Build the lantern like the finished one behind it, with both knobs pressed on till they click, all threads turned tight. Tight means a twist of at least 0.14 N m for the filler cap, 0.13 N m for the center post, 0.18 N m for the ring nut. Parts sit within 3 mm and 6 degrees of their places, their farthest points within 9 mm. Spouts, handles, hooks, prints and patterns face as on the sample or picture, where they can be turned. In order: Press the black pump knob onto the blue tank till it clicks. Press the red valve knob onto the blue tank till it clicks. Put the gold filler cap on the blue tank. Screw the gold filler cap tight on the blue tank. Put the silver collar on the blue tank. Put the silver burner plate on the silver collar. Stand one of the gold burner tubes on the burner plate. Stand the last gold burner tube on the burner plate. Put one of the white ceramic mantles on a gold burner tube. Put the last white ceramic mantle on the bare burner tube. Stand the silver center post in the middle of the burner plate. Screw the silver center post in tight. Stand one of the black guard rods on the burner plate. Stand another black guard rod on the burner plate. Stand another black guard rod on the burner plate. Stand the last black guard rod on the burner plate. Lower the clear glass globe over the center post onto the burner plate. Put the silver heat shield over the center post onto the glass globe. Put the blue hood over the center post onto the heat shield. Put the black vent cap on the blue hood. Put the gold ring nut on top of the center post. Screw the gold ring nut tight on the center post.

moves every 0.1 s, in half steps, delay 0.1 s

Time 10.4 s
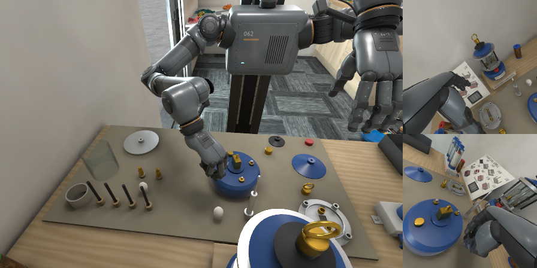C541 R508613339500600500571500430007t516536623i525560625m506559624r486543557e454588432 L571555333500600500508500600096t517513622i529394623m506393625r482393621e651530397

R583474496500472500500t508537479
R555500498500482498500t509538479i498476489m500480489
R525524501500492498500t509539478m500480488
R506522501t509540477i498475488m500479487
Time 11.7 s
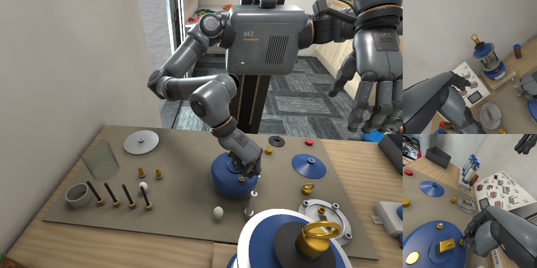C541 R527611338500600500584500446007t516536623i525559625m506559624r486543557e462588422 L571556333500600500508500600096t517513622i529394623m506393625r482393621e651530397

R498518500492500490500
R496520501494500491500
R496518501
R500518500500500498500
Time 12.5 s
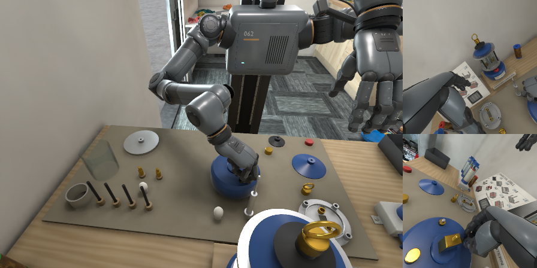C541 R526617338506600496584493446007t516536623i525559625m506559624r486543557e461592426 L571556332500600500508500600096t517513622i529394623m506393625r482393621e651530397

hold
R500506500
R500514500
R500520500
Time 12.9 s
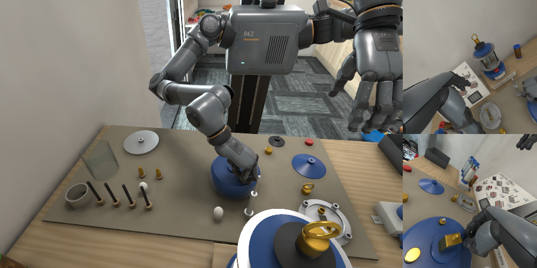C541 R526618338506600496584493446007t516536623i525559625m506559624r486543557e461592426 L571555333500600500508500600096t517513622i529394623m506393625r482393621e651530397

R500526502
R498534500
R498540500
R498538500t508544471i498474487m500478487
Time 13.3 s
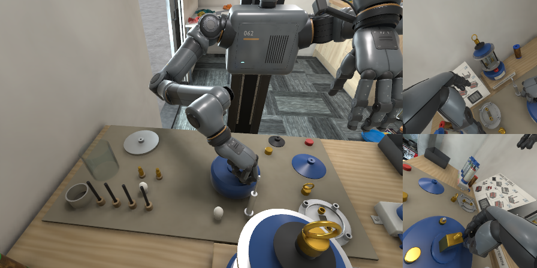C541 R527619338507600494584491446006t517536623i525559624m506559623r486543557e461593427 L571555333500600499508501600096t517513622i529394623m506393625r482393621e651530397

R498538500
hold
hold
R498526500
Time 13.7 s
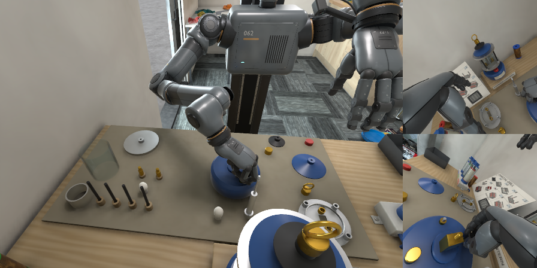C541 R527619338507600494584491446006t516537622i525559624m506559623r486543557e461593427 L571555334500600499508501600096t517513622i529394623m506393625r482393621e651530397

R500514500
R500506500
R500498500
R500496500
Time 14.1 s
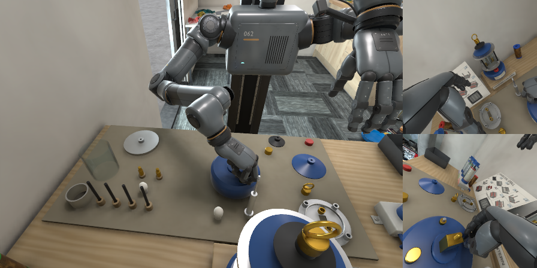C541 R527619338506600496584492446006t516537622i525559624m506560624r486543557e461593427 L571556333500600500508500600096t517513622i529394623m506393625r482393621e651530397

hold
hold
Rt504525489i499486495m500488494
Rt501500500i500499500m500499500
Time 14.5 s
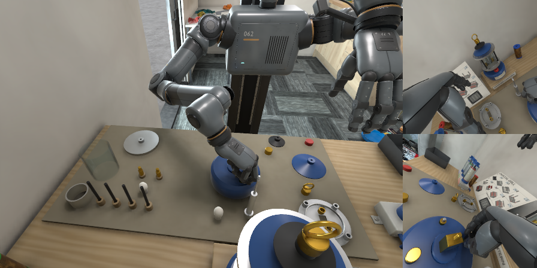C541 R527619338506600496584493446006t515537622i525559624m506560624r486543557e461593427 L571555332500600500508500600096t517513622i529394623m506393625r482393621e651530397

Rt500499500i500501500m500501500
Rt500499500i500501500m500502500
Rt500500499i500502499
R500498500t500499499i500503500m500503500
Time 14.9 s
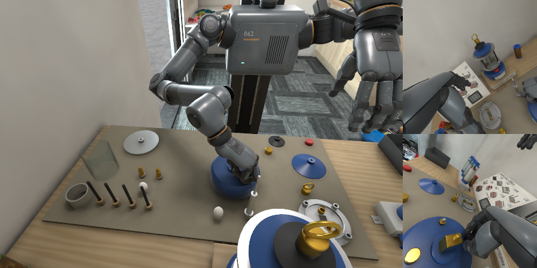C541 R527618338506600496584493446012t515533623i525561625m506562624r486543557e461593426 L571555332500600500508500600096t517513622i529394623m506393625r482393621e651530397

Rt501491500i501509500m500509500r500499504
Rt502488501i501511500m500511500r500499505
Rt502491501i501507500m500506500r500499505
Rt501497501i500502500m500501501r500499505
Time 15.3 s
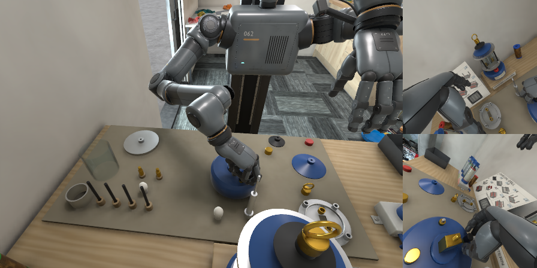C541 R527618338506600496584493446030t516524623i526570625m506571624r487542561e461592426 L571555333500600500508500600096t517513622i529394623m506393625r482393621e651530397

Rm500498500r500499505
Rr500499504
Rm500499500
hold
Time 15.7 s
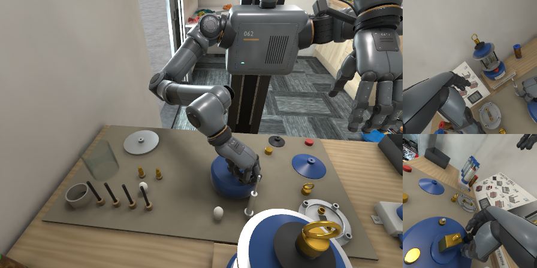C541 R527618338506600496584493446031t517523624i526570625m506570624r487540566e461592426 L571555333500600500508500600096t517513622i529394623m506393625r482393621e651530397

hold
R500480500
R500454502
R505430505
R515420511500498500500t500498500i500502500m500503500
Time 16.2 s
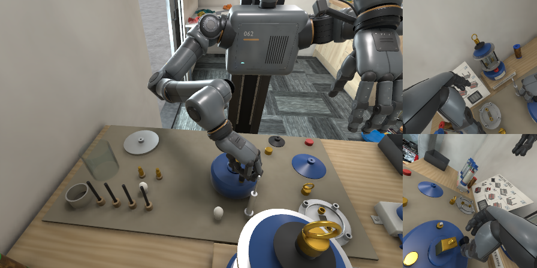C541 R527612338506600496584493446031t517523624i526570625m506570625r487540566e461591425 L571556332500600500508500600096t517513622i529394623m506393625r482393621e651530397

R539434528500496502500t500492500i501508500m500509500
R565460545500494502500t500491500i501508500
R580494556500494502500
R583520559502494502500t500497500
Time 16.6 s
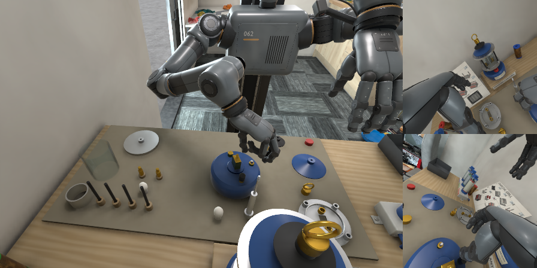C541 R537600345505600496586494449045t517516624i526578625m506578625r487540566e462587422 L571556333500600500508500600096t517513622i529394623m506393625r482393621e651530397

R585532561502494502500
R583532559500492502500
R583532559500492502500
R585534559502494502500
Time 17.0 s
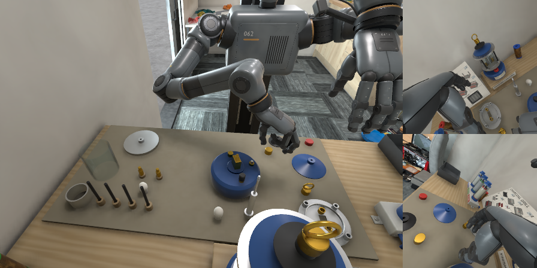C541 R555606358503600497588496453048t517514624i526579625m506579625r487540566e467592421 L571556332500600500508500600096t517513622i529394623m506393625r482393621e651530397

R585532559502494502500
R583532559500492502500
R583532559500492502500
R583532559500494502500
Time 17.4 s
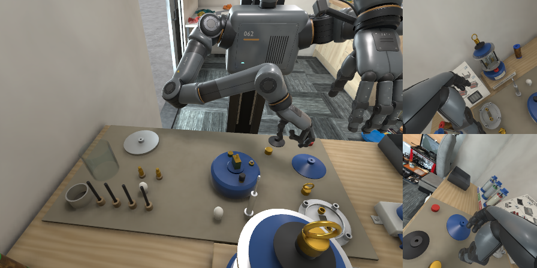C541 R574613371502600499591498458048t517514624i526579625m506579625r487540566e475597418 L571556332500600500508500600096t517513622i529394623m506393625r482393621e651530397

R583532559500494502500
R581532558500494502500
R575530553500494500500
R568526548500494500500
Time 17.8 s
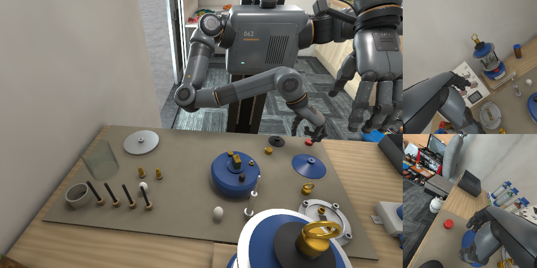C541 R592620384500600499592500462048t517514624i526579625m506579625r487540566e486601416 L571556333500600500508500600096t517513622i529394623m506393625r482393621e651530397

R552520538
R535514527502496500500
R518506514
hold
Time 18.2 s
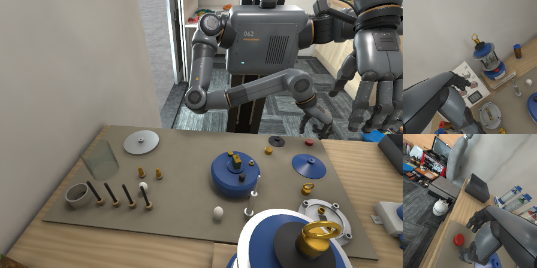C541 R602624391500600500594500465048t517514624i526579625m506579625r487540566e495603416 L571555333500600500508500600096t517513622i529394623m506393625r482393621e651530397

R500500500
hold
hold
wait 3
R502516500
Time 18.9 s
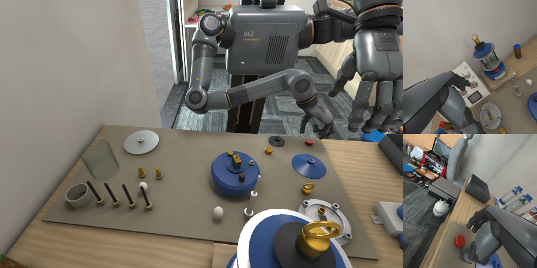C541 R602624391500600500594500465048t517514624i526579625m506579625r487540566e496603416 L571556333500600500508500600096t517513622i529394623m506393625r482393621e651530397

R504530501
R506538501
R504538501t500503500i500497500m500497500
R502532502t501510499i500495500m500495499
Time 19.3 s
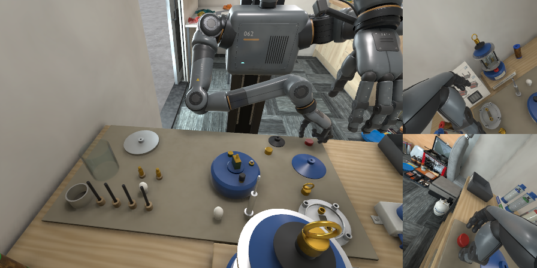C541 R603631391500600500594500465048t517514624i526579625m506579625r487540566e496604417 L571556333500600500508500600096t517513622i529394623m506393625r482393621e651530397

R500524500t500503500i500498500m500498500
R500512500t501511498i500495499m500495499r500500499
Rt500497500i500501500m500501500r500500501
hold
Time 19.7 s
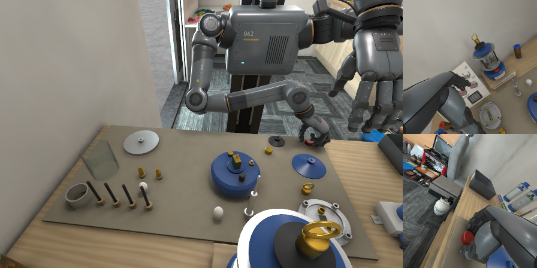C541 R603635391500600500594500465035t517523623i526574624m506574624r487540566e495606419 L571555333500600500508500600096t517513622i529394623m506393625r482393621e651530397

Rt499499501i500499501m500498501r500500501
Rt499503500i500495500m500496500
Rt500504500
Rt500504500i499494500m500495500
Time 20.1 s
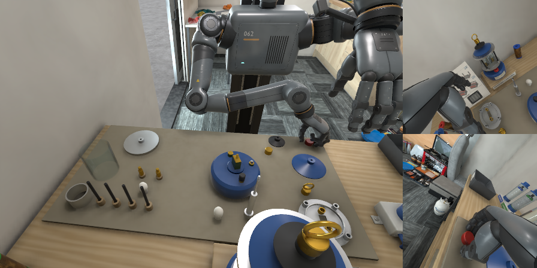C541 R603635391500600500594500465034t517522623i526572625m506572624r487540567e495606419 L571556333500600500508500600096t517513622i529394623m506393625r482393621e651530397

Rt500504500i500495500m500496500
Ri500495500m500496500
Rt500503500i499494500m500495500
Rt500499500i500499500
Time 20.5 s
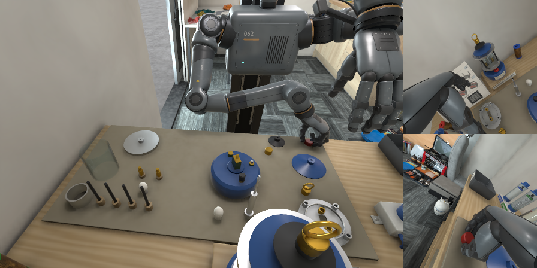C541 R603635391500600500594500465026t517525623i525567625m506568624r487540567e495606419 L571556333500600500508500600096t517513622i529394623m506393625r482393621e651530397

Rt501500500i500498499m500501500
Rt502520495i499490497m500493497r500500498
Rt504539484i498481493m500484492r500500497
Rt507549473i498474489m500476488
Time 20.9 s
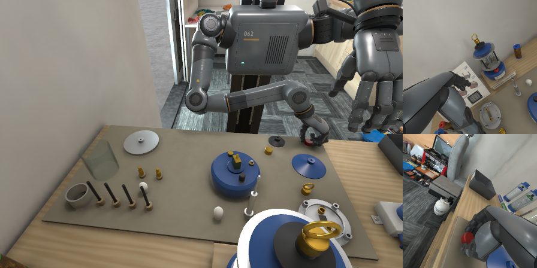C541 R603635391500600500594500465022t517527623i525565625m506566624r487540566e495606419 L571556333500600500508500600096t517513622i529394623m506393625r482393621e651530397

R500500500t507546475i498474489r500500497
Ri498472488m500475487r500500497
Rt507539480i498475490m500477489r500500497
Rt506533485i498479492m500481491r500500497
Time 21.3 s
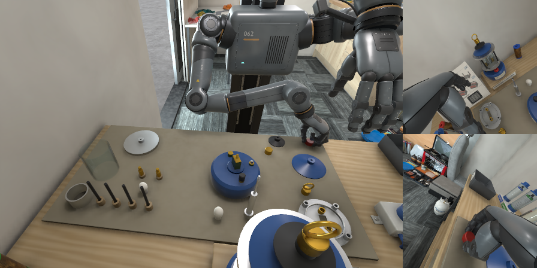C541 R603635391500600500594500465019t515530623i525564624m506566624r487541562e495606419 L571556333500600500508500600096t517513622i529394623m506393625r482393621e651530397

Rt506533486i498480493m500482492r500500497
hold
Rr500501497
hold
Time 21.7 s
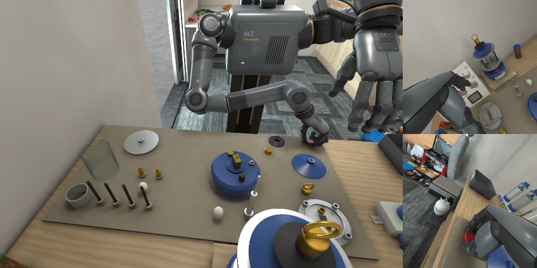C541 R603635391500600500594500465019t516529623i525564625m506566624r487541559e495606419 L571556333500600500508500600096t517513622i529394623m506393625r482393621e651530397

hold
R496482499500502500500r500501499
R488464494500504500500
R467460481498512500500
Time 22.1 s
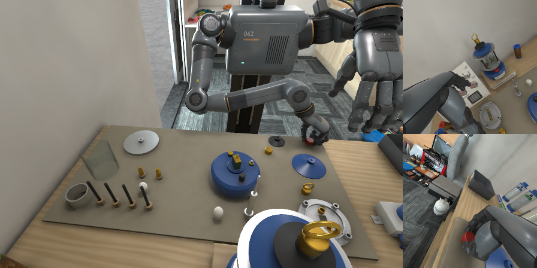C541 R603632391500600500593500464019t516529623i525564625m506566624r487542557e495606418 L571556332500600500508500600096t517513622i529394623m506393625r482393621e651530397

R441466466500522500500
R422472456500528500500
R418476453500530500500t506535484i498479491m500481491r500501500
R415476451500532500500t507540481i498476490m500478490
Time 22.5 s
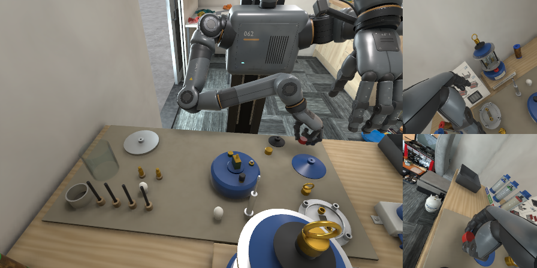C541 R589625383500600500586500449019t516529623i525564625m506566624r486542557e488605419 L571556333500600500508500600096t517513622i529394623m506393625r482393621e651530397

R415476451500532500500t508543476i498474488m500476488
R415476450500532502500t508545474i498473488m500475487
R415476452500530502500
R415474452500530500500t508543477i498475489m500477488
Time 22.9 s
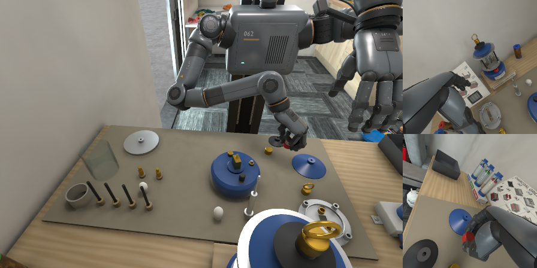C541 R571620372500600500571500430019t516530623i525564625m506565624r486543557e478604424 L571555333500600500508500600096t517513622i529394623m506393625r482393621e651530397

R417476451500532500500t507537483i498478491m500480491r500500499
R415476451500532500500t506533486i498480493m500482492
R417476451498530502500
R422478456500528502500t505535484i498479492m500481492
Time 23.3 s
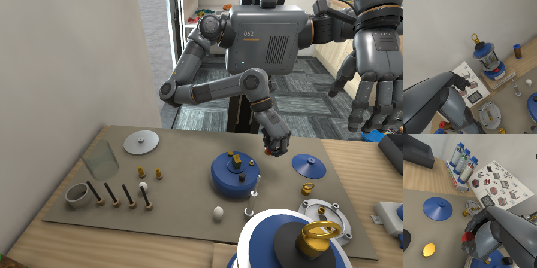C541 R552615362501600500553500415019t517529623i525564625m506565624r486543556e470601427 L571556333500600500508500600096t517513622i529394623m506393625r482393621e651530397

R434482462500524500500t505538483i498477491m500480491
R448486471500520500500t505533486i498480492m500482492
R465490479498514502500
R483494489
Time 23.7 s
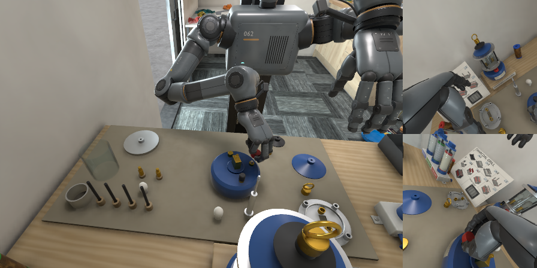C541 R539611354500600500538500407019t517529623i525564625m506565624r486543556e465599429 L571556332500600500508500600096t517513622i529394623m506393625r482393621e651530397

R495496497500502500500
hold
hold
hold
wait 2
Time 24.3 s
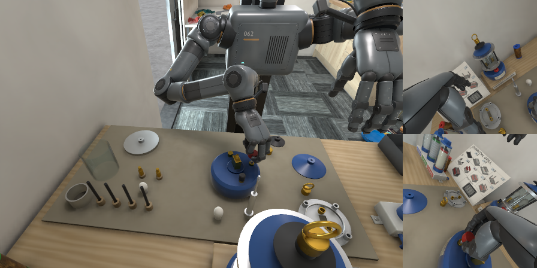C541 R537611353500600500536500407019t517529623i525564625m506565624r486543556e465599429 L571556333500600500508500600096t517513622i529394623m506393625r482393621e651530397

R502512500493500497500
R500524500488500494500
R498524502t505536484i498479492m500481491r500500501
R498520502496500499500
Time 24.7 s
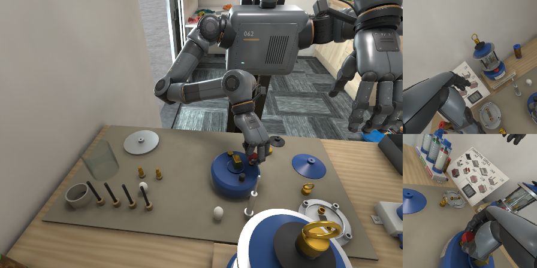C541 R538614353502600495536495407019t517529623i525564625m506565624r486543556e464600432 L571556332500600500508500600096t517513622i529394623m506393625r482393621e651530397

R500518500
R502516500
R500510500
hold
